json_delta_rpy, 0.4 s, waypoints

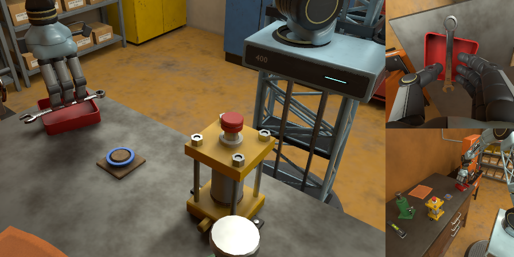R 608 -363 964, 3 6 -100, 28 96 7, 30, tips 0 -28 176, 30 26 178, 0 25 178, -30 25 178. Base. Camera 1010 342 1398, -65 -49 -58, -61 79 0

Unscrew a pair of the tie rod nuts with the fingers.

{"arm": {"position": {"x": -1.5, "y": 11.9, "z": 24.0}, "rotation": {"roll": -0.1, "pitch": 0.3, "yaw": 0.2}, "grip": 0.24, "thumb": {"thumb_x": 0.0, "thumb_y": -3.5, "thumb_z": 0.0}, "index": {"index_x": 0.0, "index_y": 4.0, "index_z": 0.0}, "middle": {"middle_x": 0.0, "middle_y": 4.5, "middle_z": 0.0}, "ring": {"ring_x": 0.0, "ring_y": 4.0, "ring_z": 0.0}}}
